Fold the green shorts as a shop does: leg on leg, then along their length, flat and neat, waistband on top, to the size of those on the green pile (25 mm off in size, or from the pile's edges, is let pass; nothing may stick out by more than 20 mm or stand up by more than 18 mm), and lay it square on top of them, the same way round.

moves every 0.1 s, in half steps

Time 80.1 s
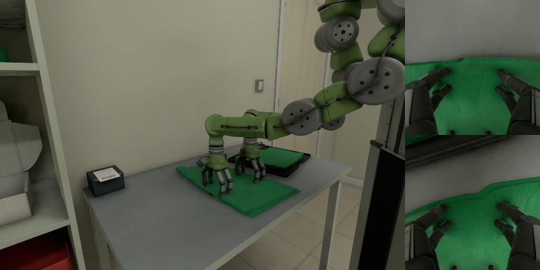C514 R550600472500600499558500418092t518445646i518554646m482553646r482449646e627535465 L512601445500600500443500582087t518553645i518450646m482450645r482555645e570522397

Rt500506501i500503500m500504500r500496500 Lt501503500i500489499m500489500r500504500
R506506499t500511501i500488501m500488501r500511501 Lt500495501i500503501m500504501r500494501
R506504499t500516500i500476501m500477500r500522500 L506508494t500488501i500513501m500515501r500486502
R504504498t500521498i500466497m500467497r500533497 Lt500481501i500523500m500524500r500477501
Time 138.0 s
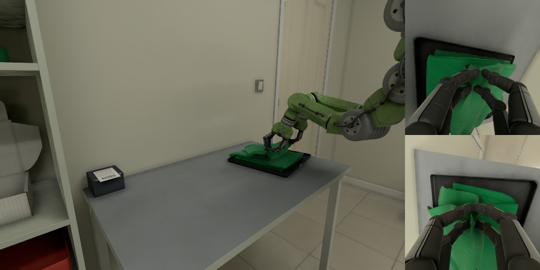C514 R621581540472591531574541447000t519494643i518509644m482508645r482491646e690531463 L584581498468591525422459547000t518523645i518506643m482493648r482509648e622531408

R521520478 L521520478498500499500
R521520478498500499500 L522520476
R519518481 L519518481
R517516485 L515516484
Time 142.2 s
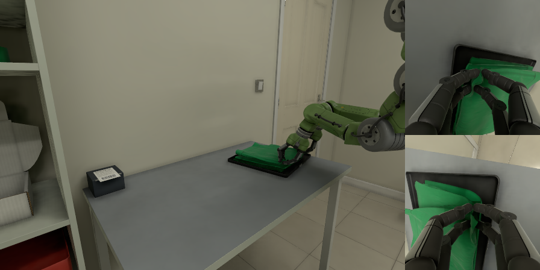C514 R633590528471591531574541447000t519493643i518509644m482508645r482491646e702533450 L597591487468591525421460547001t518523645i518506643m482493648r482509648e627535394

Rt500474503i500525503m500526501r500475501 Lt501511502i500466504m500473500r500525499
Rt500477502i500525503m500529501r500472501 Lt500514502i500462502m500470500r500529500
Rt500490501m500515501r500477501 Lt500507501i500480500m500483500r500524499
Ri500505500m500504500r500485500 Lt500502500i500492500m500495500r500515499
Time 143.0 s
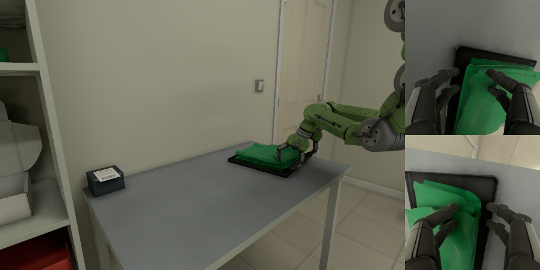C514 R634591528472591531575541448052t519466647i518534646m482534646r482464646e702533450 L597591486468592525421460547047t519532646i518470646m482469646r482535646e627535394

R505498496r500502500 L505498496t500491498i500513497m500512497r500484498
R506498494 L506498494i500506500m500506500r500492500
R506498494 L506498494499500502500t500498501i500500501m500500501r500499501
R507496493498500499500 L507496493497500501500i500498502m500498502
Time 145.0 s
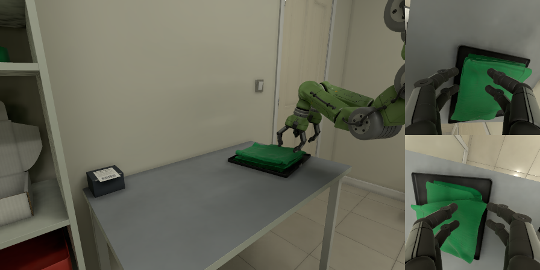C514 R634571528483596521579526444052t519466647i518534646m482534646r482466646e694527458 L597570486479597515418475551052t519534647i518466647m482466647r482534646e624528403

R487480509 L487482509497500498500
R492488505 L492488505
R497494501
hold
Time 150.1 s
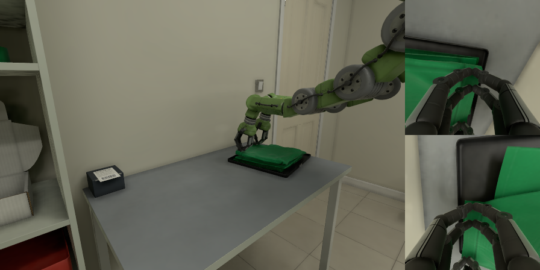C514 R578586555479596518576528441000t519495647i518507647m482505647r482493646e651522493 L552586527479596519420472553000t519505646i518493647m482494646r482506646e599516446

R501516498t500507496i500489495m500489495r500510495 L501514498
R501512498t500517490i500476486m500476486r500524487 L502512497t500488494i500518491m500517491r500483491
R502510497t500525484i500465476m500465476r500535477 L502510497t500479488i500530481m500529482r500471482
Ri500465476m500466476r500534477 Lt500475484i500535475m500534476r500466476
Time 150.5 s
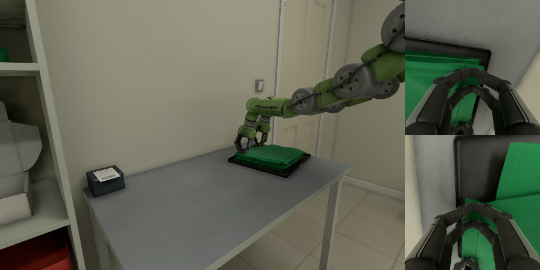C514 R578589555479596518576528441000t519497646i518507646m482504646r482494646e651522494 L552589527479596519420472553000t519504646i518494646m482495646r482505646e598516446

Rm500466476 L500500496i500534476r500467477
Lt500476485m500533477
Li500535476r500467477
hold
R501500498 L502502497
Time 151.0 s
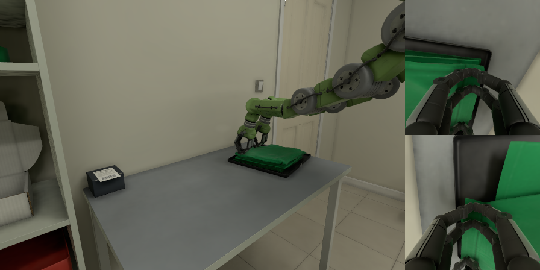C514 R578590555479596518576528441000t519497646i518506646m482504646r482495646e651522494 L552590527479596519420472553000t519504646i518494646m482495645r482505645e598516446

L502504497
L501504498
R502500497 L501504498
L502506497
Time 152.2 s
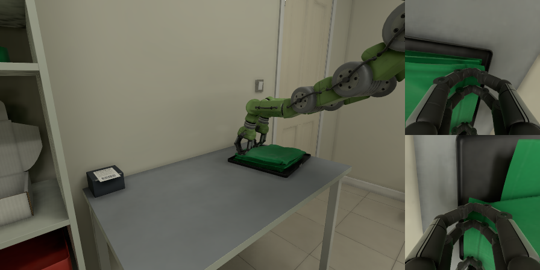C514 R576590556479596518576528441000t519497646i518506646m482504646r482495646e648520496 L552591527478596519420471553000t519504646i518494646m482495645r482505645e598515447

R495500504
hold
hold
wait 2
R501502498
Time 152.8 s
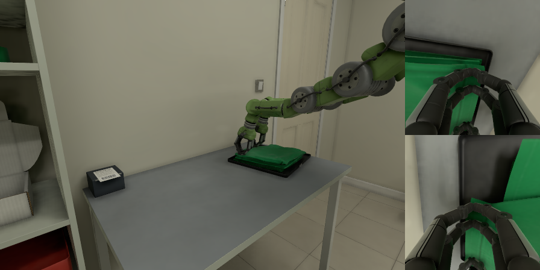C514 R576590557479596518576528441000t519497646i518506646m482504646r482495646e648519496 L552591527478596519420471553000t519504646i518494646m482495645r482505645e598515447

R501504498
hold
R500504500
R497504501
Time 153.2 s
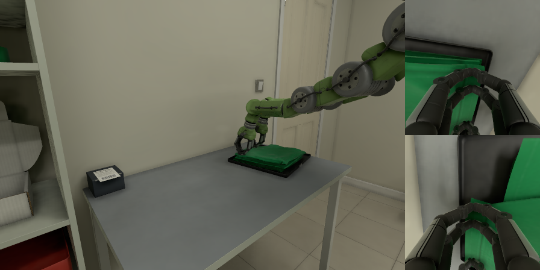C514 R576591557479596518576528441000t519497646i518506646m482504646r482494646e648519496 L552591527478596519420471553000t519504646i518494646m482495645r482505645e598515447

R496504502 L502506497
R496504502
R496504502
R495506504
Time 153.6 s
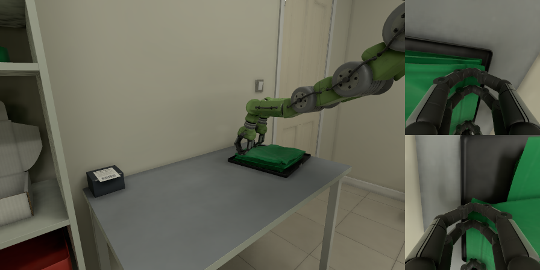C514 R575591558479596518576528441000t519497646i518506646m482504646r482494646e646517497 L552591527478596519420471553000t519504646i518494646m482495645r482505645e598515447

R495506504
R495504504
R496506502 Li500534477
hold
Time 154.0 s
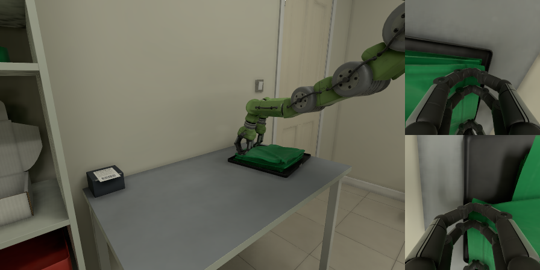C514 R573591559479596518576528441000t519497646i518506646m482504646r482494646e645515499 L552591527478596519420471553000t519504646i518494646m482495645r482505645e598515447

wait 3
R501502498 L500502496
R501496498 L502498494
R502490497503500499500 L503492495
R503484495 L503486495
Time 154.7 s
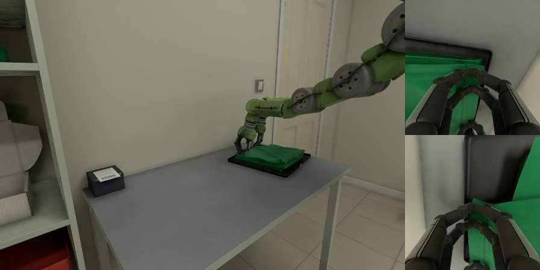C514 R573590559479596519576528441000t519497646i518506646m482504646r482494646e645516498 L552590527479596519420472553000t519504646i518494646m482495645r482505645e598516446

R506476494 L504476493501498498500
R510468492 L508470491
R520466487 L514466485
R530464483 L519464481498502499500
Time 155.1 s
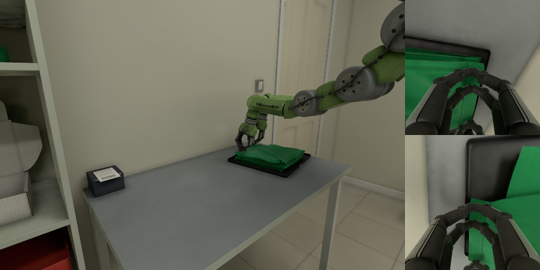C514 R575585558479596519576529442000t519497646i518506646m482504646r482494646e648519496 L553585526479596519419472552000t519504646i518494646m482495645r482505645e600518444

R539466480499500497500 L524466477
R546470477498500496500 L529468473498500499500
R548478474t499520487i500469480m500470480r500530480 L533476471498498496500t500479488i500531480m500530481r500470481
R550482473497500498500t499514492i500478487m500479487r500521488 L534484472498500496500t500486492i500522487m500521488r500479488
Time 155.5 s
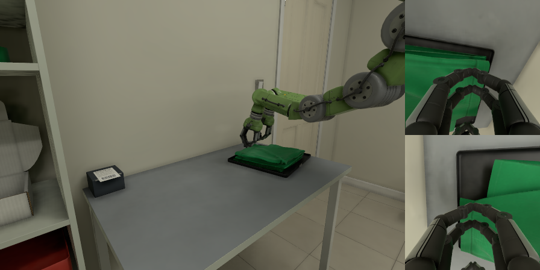C514 R584578553480596519576528441000t519497646i518506646m482504646r482494646e656524491 L559578521481596518419474552000t519504646i518494646m482495645r482505645e603522439

R553486472496500495500t500506496i500488494m500489494r500511494 L537488469497500498500t500493496i500512494m500511494r500489494
R558490473496500495500t500499500i500498499m500498499r500501499 L540488466495500497500t500499499i500502499m500502499r500499499
R563492469496500495500t500500499m500498499 L541490465496500495500t500500499m500501499
R566492466496500495500 L544492464496500495500
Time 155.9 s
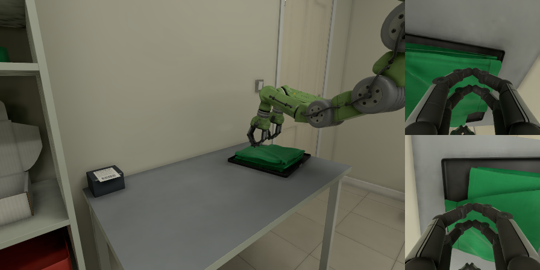C514 R597576547482597516577524441000t519494646i518507646m482505646r482492646e665528485 L568576514483597516419477553000t519506646i518493646m482494646r482507646e608526433

R560494469496500495500m500498498 L543494466
R552496474496500495500 L537496469497500498500
R541500481 L527498477495500497500
R527500487498500496500 L518500483
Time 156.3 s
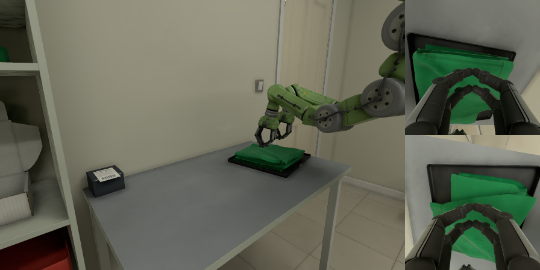C514 R608575542484598514577521440000t518494646i518507646m482506646r482493646e672531480 L575575508485598514418479554000t519506646i518493646m482493646r482507646e612529428

R514500493 L509500489
Rm500497499 L503500495
hold
hold
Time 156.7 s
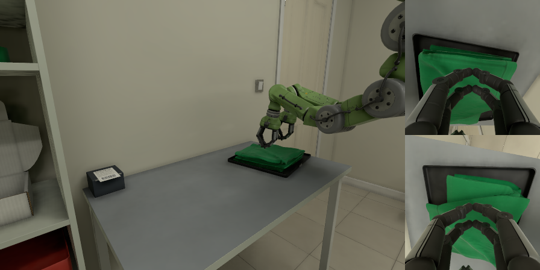C514 R610575541485598513578520440000t518494646i518507646m482506646r482493646e673531479 L577575506485598513418481554000t519506646i518493646m482493646r482507646e612530427

L494498506m500503499
L487500513
Rm500496499 L478502519502500501500
L473504528503500502500t500497499
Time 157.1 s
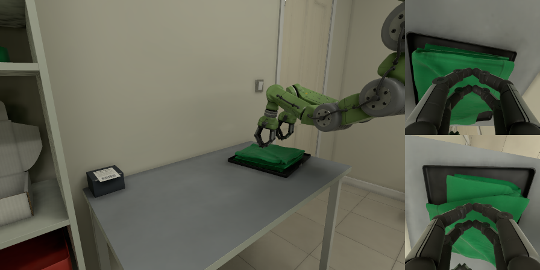C514 R611575541486598513578520440000t518494646i518507646m482506646r482493646e673531479 L574575509485598513418480554000t519506646i518493646m482493646r482507646e611528430

L467506533503500502500
L462510537502500504500
L461512539504502505500
L464514538505502503500r500497499
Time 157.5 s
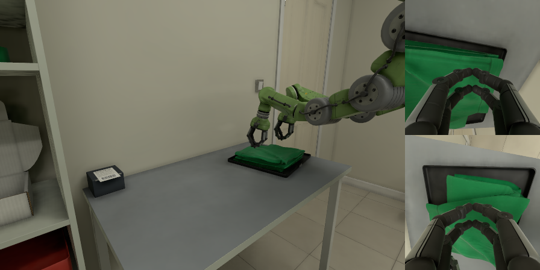C514 R610575541486598513578520440000t518494646i518507646m482506646r482493646e673531479 L567578517483598514419478554000t519506646i518493646m482493646r482507646e606524437

L465518537505500503500t500498499
L465522537504500505500m500504499
L470526528504500505500
L478528519
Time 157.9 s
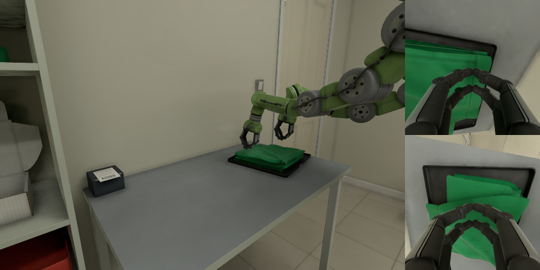C514 R610575541486598513578520440000t518494646i518507646m482506646r482493646e673531479 L558583526481597517419475554000t519506646i518493646m482494646r482507646e602518445

L488528511
L494522506
L498518499
L499512497t500497499i500504498m500504498r500496498
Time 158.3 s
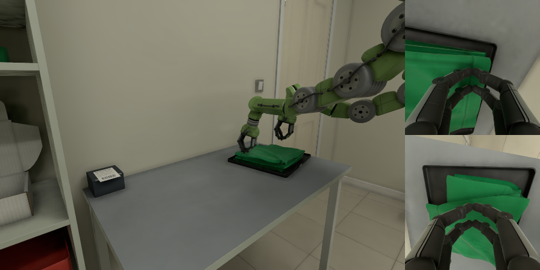C514 R610575541486598513578520440000t518494646i518507646m482506646r482493646e673531479 L556588528480597517420474553000t519506646i518493646m482494646r482507646e600515447

L500506496t500488495i500517492m500516492r500483492
Lt500479488i500529482m500528482r500471482
Ri500497498 Lt500475485i500534477m500534477r500466477
Li500534477
Rt500503499i500497499
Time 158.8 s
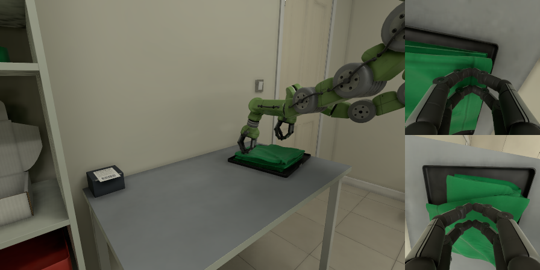C514 R610575541486598513578520440000t519495646i518508646m482506646r482493646e673531479 L556590528480596518420474553000t519503645i518494646m482495645r482505645e600516447

hold
Lr500467478
Rt500502499 Lt500476486i500535477
L501502498
L501504498
L500506496
L500506496
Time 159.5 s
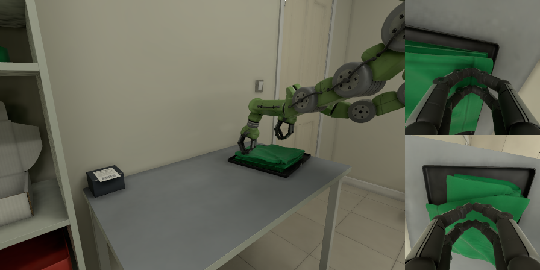C514 R610575541486598513578520440000t519494646i518508646m482506646r482493646e673531479 L556591528480596518420474553000t519503646i518494646m482495645r482505645e600515448

L500506496
L500508496
L499510494
L497508493
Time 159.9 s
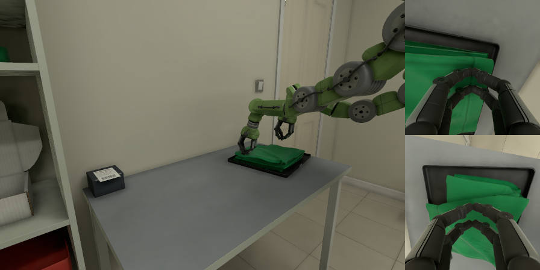C514 R611575541485598513578520440000t519494646i518508646m482506646r482493646e673531479 L556591528480596518420473553000t519503646i518494646m482495645r482505645e600515448

Ri500496498 L494508491
L491508487
L490508486
Rr500503499 L491508485
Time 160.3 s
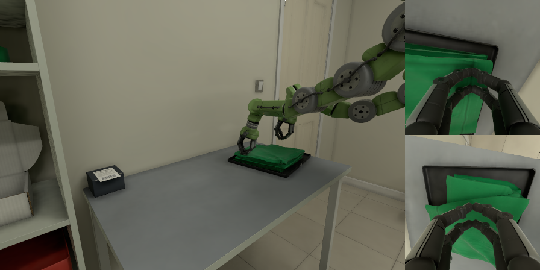C514 R611575541485598513578520440000t519494646i518507646m482506646r482493646e673531479 L555591528480596518420473553000t519503646i518494646m482495645r482505645e599515447

L489508484
L489508484
L491508485
L493508486
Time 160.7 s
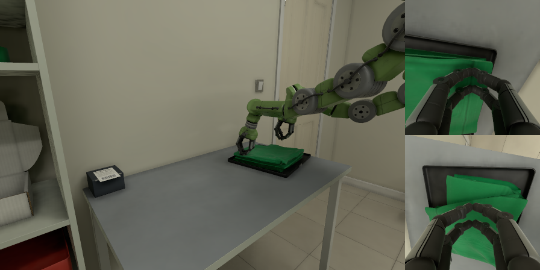C514 R611575541485598513578520440000t519494646i518507646m482506646r482493646e673531479 L554591526480596518420474553000t519503646i518494646m482495645r482505645e599517446

hold
L496506491
hold
hold
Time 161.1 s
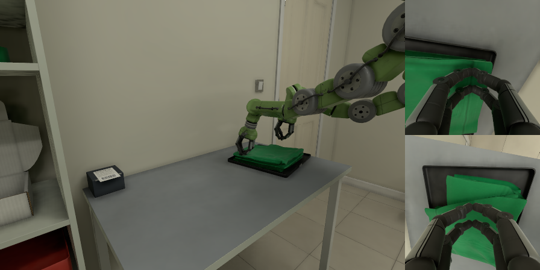C514 R611575541485598513578520440000t519494646i518507646m482506646r482493646e673531479 L553591526480596518420474553000t519503646i518494646m482495645r482505645e599517446

hold
R502498494m500496498 L500504493
R504500493i500497499 L500500493
R508500491r500504498 L501494491
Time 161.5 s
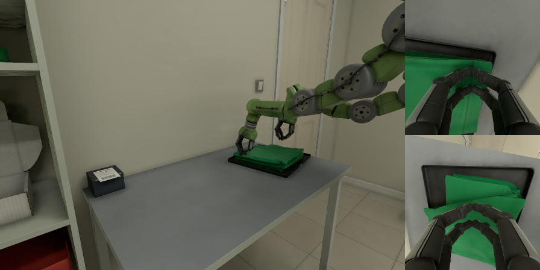C514 R611575540486598513578520440000t519494646i518507646m482505646r482492646e673531479 L553591525480596518420474553000t519503646i518494646m482495645r482505645e599517445

R512500489 L501486491
R518500483 L503480492
R523500479 L508476491
R531504474 L514476485
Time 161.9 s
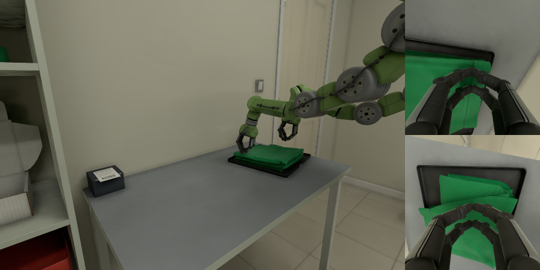C514 R614576537485598514578520440000t519494646i518507646m482505646r482493646e677533475 L554587524480596518420474553000t519503646i518494646m482495645r482505645e600519443

R535508470498500499500r500503499 L520476480499500497500
R539512468497500498500 L526478474498498496500
R537514469497500498500 L528482471497500498500
R532514473498500496500 L529492469497500498500
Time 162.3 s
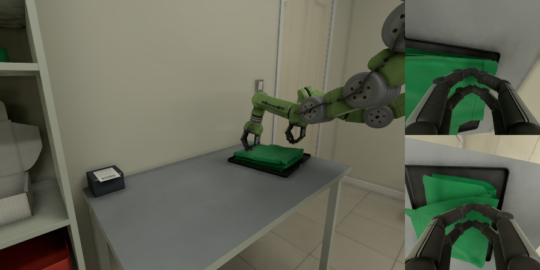C514 R623578530487598512578518440000t519494646i518507646m482505646r482493646e683535469 L560583518482597516419476554000t519503646i518494646m482495645r482505645e603523439

R527514477 L529500469498500496500t500479487i500532480m500530481r500471481
R522516481497500498500 L529506469496500495500t500486491i500523487m500521488r500479488
R519516481 L529508469496500495500t500493495i500513493m500511494r500489494
R514516485 L526510474t500500499i500503498m500502499r500499499
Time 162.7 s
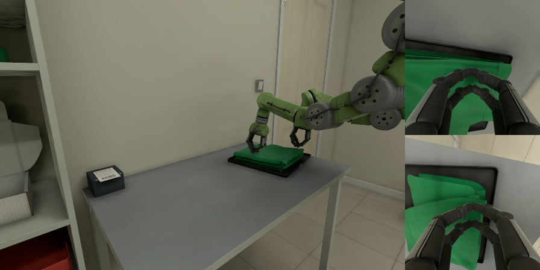C514 R628582526488599510578516440000t519494646i518507646m482505646r482493646e687537465 L566584512485598514418480554000t519505646i518494646m482494646r482505645e606528433

R511516490 L520512480497500498500t500500499i500502499m500502499r500499499
R507518493501500498500i500496499 L511514486m500502499
R506520494 L505516492r500498499
R502518497 L504516493
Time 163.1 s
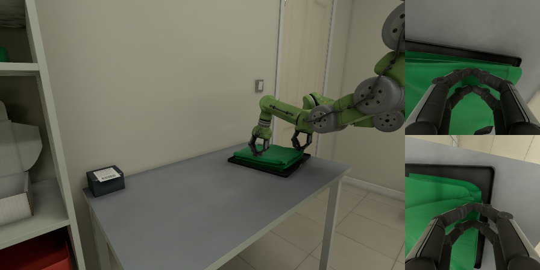C514 R630586525489599510578515440000t519494646i518507646m482505646r482493646e689538463 L568587510486598513418481554000t519506645i518493646m482494646r482507645e608530431

R501514498t500507497i500490496m500491496r500509496 L503514495
R502512497t500516492i500477487m500477487r500523488 L502512497t500493497i500509496m500509496r500491496
R502508497t500524486i500466477m500467477r500534478 L502508497t500484492i500523487m500522487r500478488
Rt500524486m500467477r500533478 Lt500476486i500534477m500533478r500467478
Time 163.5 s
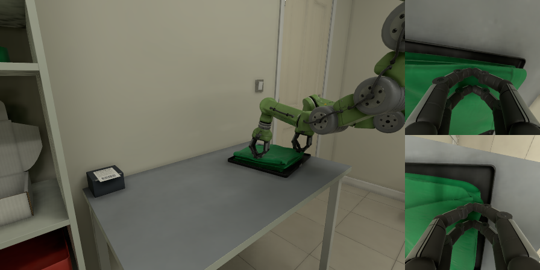C514 R630589525489599510578515440000t519496645i518506646m482504645r482495645e689539463 L569590509486598513418481554000t519504645i518494646m482495645r482505645e608531430

Lt500476486r500467478
Rt500523486
hold
R499500497i500466477m500466477r500533478 L501500498i500534477m500532478
R499502497t500523486 L501502498m500533478
R501506498 L501506498t499476486i500535477r500467478
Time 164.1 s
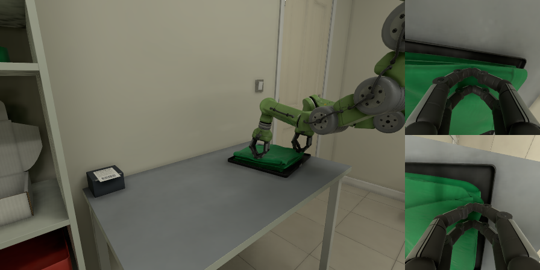C514 R630589525489599511578515440000t519497645i518506646m482504645r482495645e689539463 L569590509486598513418481554000t519503645i518494645m482495645r482505645e609531430

R501506498 L499508497
R501506498 L499508497
R499508497 L499510497
R498506499
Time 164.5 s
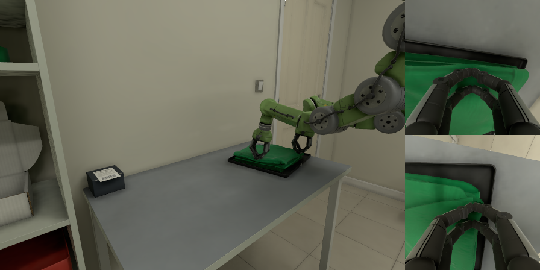C514 R630590525489599511578516440000t519497645i518506646m482504645r482494645e690539463 L569591509485598513418481554000t518503645i518494646m482496645r482505645e608531430

R500504500
R500506500
R500506500
R501506498
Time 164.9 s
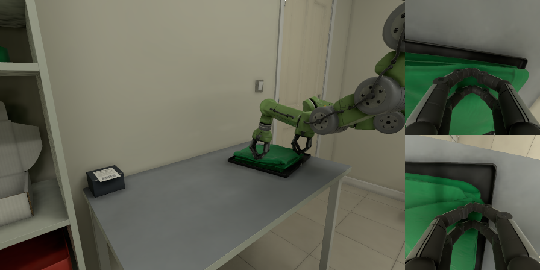C514 R630592525488599511578516440000t519497645i518506646m482504645r482494645e689540463 L569591509486598513418481554000t518503645i518494646m482496645r482505645e608531430

hold
hold
R500500500498500499500 L501504498
R498494499 L501500498
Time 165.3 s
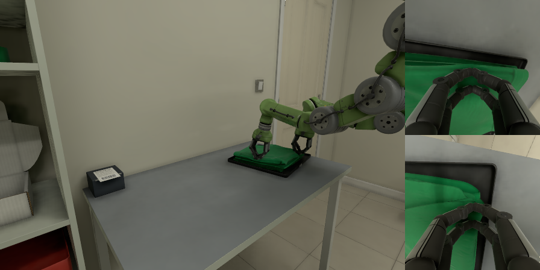C514 R630592525488599511578516440000t519497645i518506646m482504645r482494645e689540463 L569591509486598513418481554000t518503645i518494646m482496645r482505645e608531430

R498488499 L501494498
R498480499 L502486497
R496474502 L503480495
R491472506 L507476493
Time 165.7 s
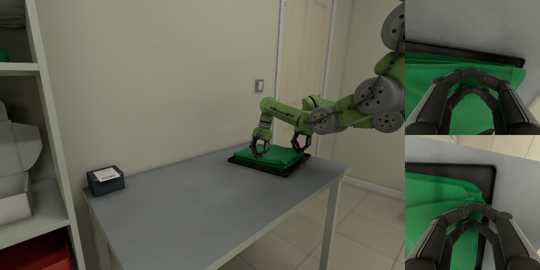C514 R629588526489599510578515440000t519497645i518506646m482504645r482494645e689539464 L569589509486598513418481554000t518503645i518494646m482495645r482505645e609531430

R476470511 L515476488r500467478
R462470519501500503500 L520476484
R450472527502502504500 L525480480
R440478531503502502500 L527484479498500499500
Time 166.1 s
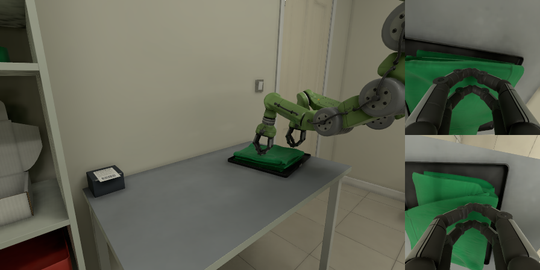C514 R621582530488599510578516439000t519497645i518506646m482504645r482494645e682536470 L573584506485598513418480554000t518503645i518494646m482495645r482505645e611532427

R436486533505500503500 L527490479
R432494535506500506500 L525494480498500499500
R425498535506500506500t500517490i500473484m500474484r500526485 L526496478t500482490i500528484m500526485r500475485
R417498537506500506500t500510494i500483491m500483491r500516491 L526496478498500499500t500489494i500518491m500517492r500484492
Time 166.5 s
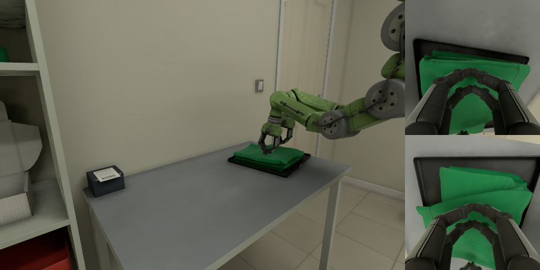C514 R606581538485598514577520440000t519497645i518506646m482504645r482494645e671533478 L579582502486598512418481554000t518503646i518494646m482495645r482505645e614534423

R416498539505500508500t500503498i500493497m500494497r500506497 L526496478497500498500t500497498i500508496m500507497r500494497
R419498538505500508500t500500499i500498499m500498499r500502499 L526498478t500500499i500503498m500502499r500499499
R428500535506500506500m500499499r500502499 L526500478
R435502532t500501499i500498499 L527502477499500497500t500499499m500502499
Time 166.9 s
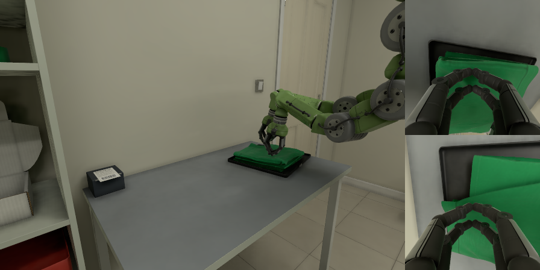C514 R588581547482597516577524440000t519494645i518507646m482505646r482493646e658527487 L584582498487598511418483554000t518506646i518493646m482494646r482507646e617535419

R441508529504500505500 L528506475498500496500
R445512527 L527508477
R458518521502500504500 L522510481498500499500t500498499i500503499
R470518517502500504500 L517512485
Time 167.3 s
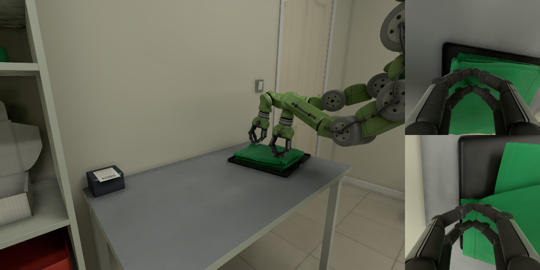C514 R576583553480596518576526441000t519494645i518507646m482506646r482493646e649520494 L590584493488599510418485555000t518506646i518493646m482494646r482507645e619537414

R481520511 L511514490
R488518507 L507516493t500497499i500504499m500503499
R495518504 L504516493t500488495i500517492m500516492r500484493
R497516501t500507498i500491496m500491496r500509496 L503514495t500479488i500529482m500528482r500472483
